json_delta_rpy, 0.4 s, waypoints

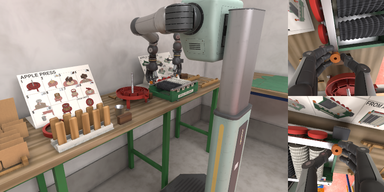R 529 -404 114, -1 0 -100, 26 -97 0, 23, tips 0 -19 144, 23 14 145, 0 22 147, -23 16 145. L 530 -101 112, 0 1 -100, -98 22 0, 23, tips 0 20 144, 23 -14 145, 0 -21 147, -23 -15 145. Base. Camera -423 928 499, 67 -66 -34, -70 -71 -1

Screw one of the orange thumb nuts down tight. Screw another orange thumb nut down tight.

{"right": {"position": {"x": 0.0, "y": 2.8, "z": 0.0}, "rotation": {"roll": -0.6, "pitch": -0.2, "yaw": -35.2}, "grip": 0.07, "thumb": {"thumb_x": 0.0, "thumb_y": 17.0, "thumb_z": -7.0}, "index": {"index_x": 0.0, "index_y": -6.0, "index_z": -2.0}, "middle": {"middle_x": 0.0, "middle_y": -14.0, "middle_z": -4.0}, "ring": {"ring_x": 0.0, "ring_y": -6.0, "ring_z": -2.0}}, "left": {"position": {"x": 0.0, "y": 2.8, "z": 0.0}, "rotation": {"roll": 0.0, "pitch": 0.2, "yaw": -36.9}, "grip": 0.06, "thumb": {"thumb_x": 0.0, "thumb_y": -16.0, "thumb_z": -6.0}, "index": {"index_x": 0.0, "index_y": 3.1, "index_z": -1.4}, "middle": {"middle_x": 0.0, "middle_y": 14.0, "middle_z": -4.0}, "ring": {"ring_x": 0.0, "ring_y": 6.0, "ring_z": -1.0}}, "base": {"forward": 0.0, "left": 0.3, "turn_left": 0.0}}
